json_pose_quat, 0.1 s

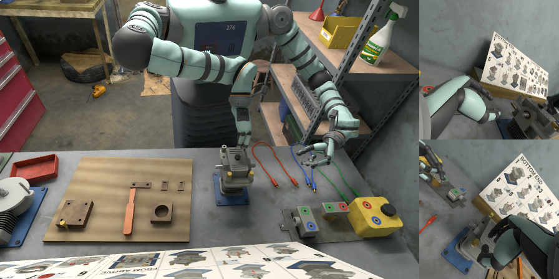R 454 -35 178, 0 0 -100, 97 -25 0, 9, tips 15 24 90, 15 55 92, 6 36 62. L 542 136 156, -20 -95 -26, -98 21 0, 12, tips 13 -22 104, 13 -56 105, 5 -37 62. Base. Camera 871 -292 678, -65 24 -72, 29 96 6
{"right": {"position": [0.454, -0.035, 0.178], "rotation": [0.001, -0.789, -0.614, 0.000], "gripper": 0.009, "thumb": [0.015, 0.024, 0.090], "index": [0.015, 0.055, 0.092], "middle": [0.006, 0.036, 0.062]}, "left": {"position": [0.542, 0.136, 0.156], "rotation": [0.474, 0.499, -0.616, 0.384], "gripper": 0.012, "thumb": [0.013, -0.022, 0.104], "index": [0.013, -0.056, 0.105], "middle": [0.005, -0.037, 0.062]}, "base": [0.000, 0.000, 0.000]}

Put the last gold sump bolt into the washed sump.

{"right": {"position": [0.458, -0.073, 0.195], "rotation": [0.001, -0.796, -0.605, 0.001], "gripper": 0.012, "thumb": [0.015, 0.022, 0.090], "index": [0.015, 0.057, 0.092]}, "left": {"rotation": [0.474, 0.500, -0.616, 0.383], "index": [0.012, -0.056, 0.105], "middle": [0.005, -0.037, 0.063]}}
